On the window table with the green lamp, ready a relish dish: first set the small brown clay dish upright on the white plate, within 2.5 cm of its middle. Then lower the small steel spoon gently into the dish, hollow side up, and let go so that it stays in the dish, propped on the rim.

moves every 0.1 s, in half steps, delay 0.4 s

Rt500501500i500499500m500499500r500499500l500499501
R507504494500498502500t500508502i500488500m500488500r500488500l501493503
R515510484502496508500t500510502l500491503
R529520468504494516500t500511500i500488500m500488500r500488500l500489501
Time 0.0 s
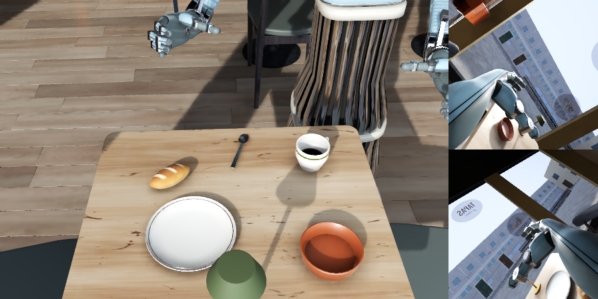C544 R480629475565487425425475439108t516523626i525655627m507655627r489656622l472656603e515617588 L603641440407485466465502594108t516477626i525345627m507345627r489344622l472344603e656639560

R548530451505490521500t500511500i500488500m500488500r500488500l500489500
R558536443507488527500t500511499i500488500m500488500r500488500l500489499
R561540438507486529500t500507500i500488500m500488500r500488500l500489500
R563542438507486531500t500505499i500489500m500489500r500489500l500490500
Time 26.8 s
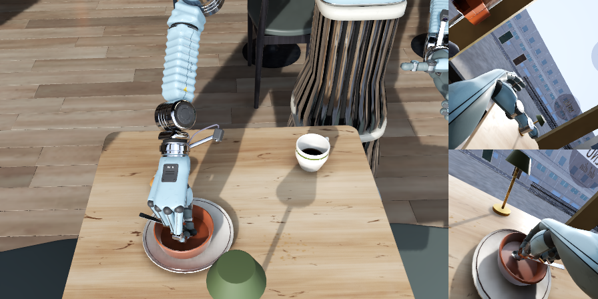C544 R475700395517598499481502402000t519575627i517601626m506562580r490565557l478563551e486611490 L603641440407485466465502594108t516477626i525345627m507345627r489344622l472344603e656639560

hold
Rt499513495
R500500500
hold
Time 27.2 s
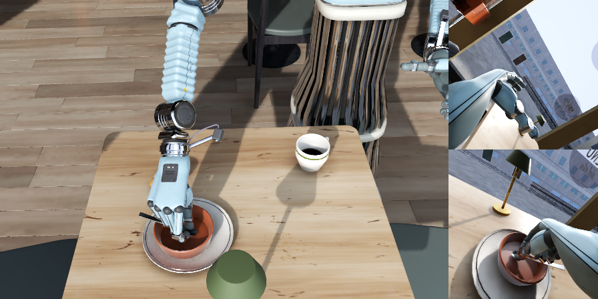C544 R475700395517598499481502402000t519575627i518600626m506562580r490565557l478563551e486610490 L603641440407485466465502594108t516477626i525345627m507345627r489344622l472344603e656639560

hold
hold
Rt499513495m501501496
Rt499509496i501489496r500500501l500500501
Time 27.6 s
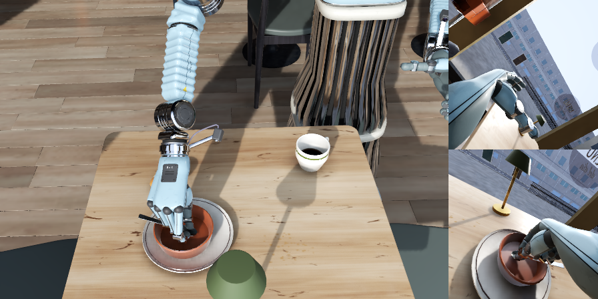C544 R475700394517598499481502402000t519575627i518600627m506561580r490565557l478563551e486610490 L603641440407485466465502594108t516477626i525345627m507345627r489344622l472344603e656639560

R500502502500500498500t498497500i499504500m500504499r501500502l501498504
R501502504499500496500t498484500i498521501r501499507l500499506
Rt498478501i498527501m501507504r501498508l500499506
R500500500500500498500t498478499i499523500m500505503r500499506
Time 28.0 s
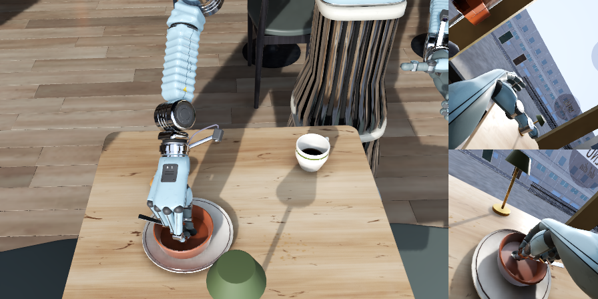C544 R475700394517598499481502402000t519575627i518600627m506561580r490565557l478563551e486610490 L603641440407485466465502594108t516477626i525345627m507345627r489344622l472344603e656639560

R500498498499500496500t499485499i500510499m501504503l500500502
R500488500499500494500t499494500m500502500r500500503l501500502
R500474500498502492500i500502500r500500503
R499452502497502488500i500501500m500500499l501500502
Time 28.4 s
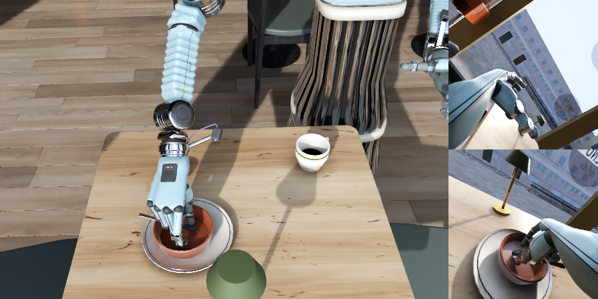C544 R475701395519598498481502402018t517559628i516622628m506566582r491563565l478561557e486612491 L603641440407485466465502594108t516477626i525345627m507345627r489344622l472344603e656639560

R499428506496500482500m501500499r499500503l501500502
R503418520496500474500t500501500i500499500
R511422538494500468500r499500502l501500502
R520434557494500465500
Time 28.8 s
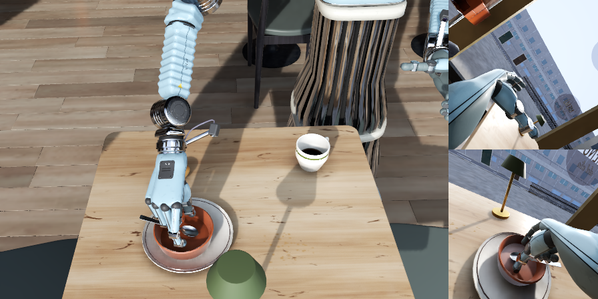C544 R475697395524597497480502402032t516550628i516628627m506569583r491563568l479561559e485611492 L603641440407485466465502594108t516477626i525345627m507345627r489344622l472344603e656639560

R527444568493500463500r500500501
R526458564493500469500
R519470547495498479500
R512484526497498486500
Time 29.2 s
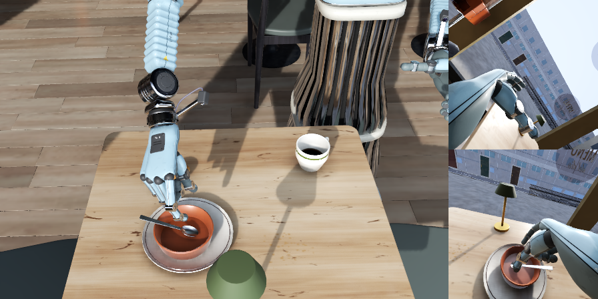C544 R478680400542590493480502402031t516551628i516627627m507569582r490563571l479561562e474601502 L603641440407485466466502594108t516477626i525345627m507345627r489344622l472344603e656639560

R505494511498500492500
hold
hold
hold
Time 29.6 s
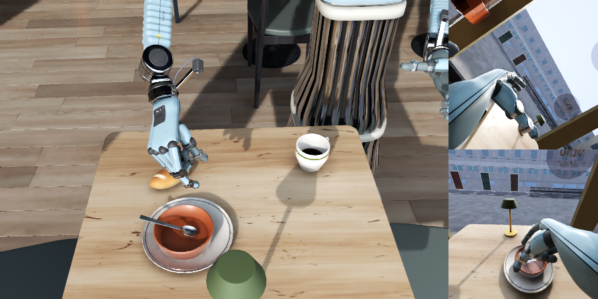C544 R483672412558581490480502402031t516551628i516627627m507569582r491563572l479561562e469600518 L603641440407485466466502594108t516477626i525345627m507345627r489344622l472344603e656639560

hold
R500498500
hold
hold
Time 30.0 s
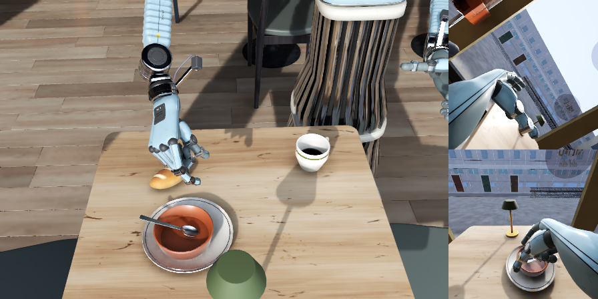C544 R483671413561579489480502402031t516551628i516627627m507569582r491563572l479561562e469600520 L603641440407485466465502594108t516477626i525345627m507345627r489344622l472344603e656639560

hold
hold
hold
hold
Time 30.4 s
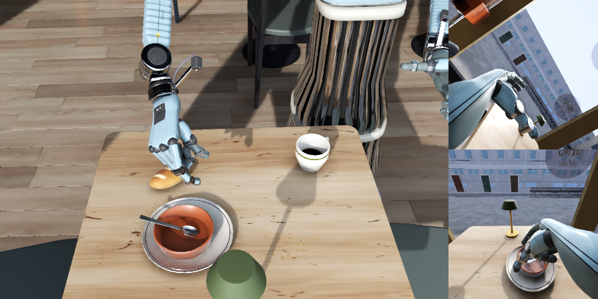C544 R483671413561579489480502402031t516551628i516627627m507569582r491563572l479561562e469600520 L603641440407485466465502594108t516477626i525345627m507345627r489344622l472344603e656639560

hold
hold
hold
hold
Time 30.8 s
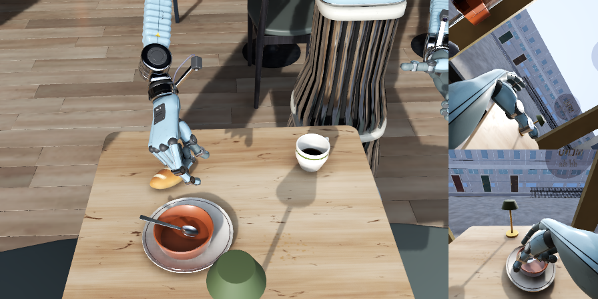C544 R483671413561579489480502402031t516551628i516627627m507569582r491563572l479561562e469600520 L603641440407485466465502594108t516477626i525345627m507345627r489344622l472344603e656639560

hold
hold
hold
hold
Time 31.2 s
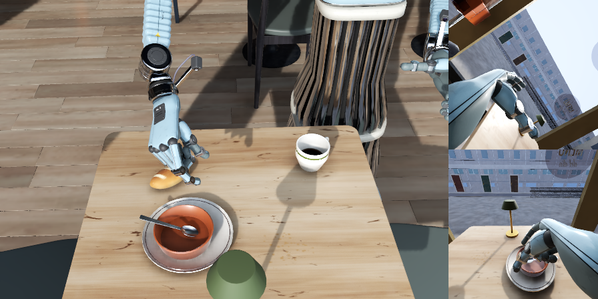C544 R483671413561579489480502402031t516551628i516627627m507569582r491563572l479561562e469600520 L603641440407485466465502594108t516477626i525345627m507345627r489344622l472344603e656639560

done
